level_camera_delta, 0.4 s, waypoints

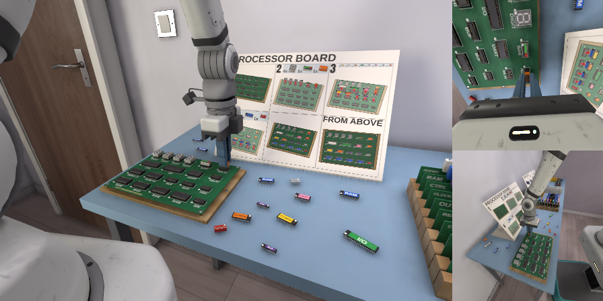R -19 278 519, 0 100 0, 44 0 90, 9. Base. Camera 324, -3 44 90, 100 6 0

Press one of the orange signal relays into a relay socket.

R497505501500500500491
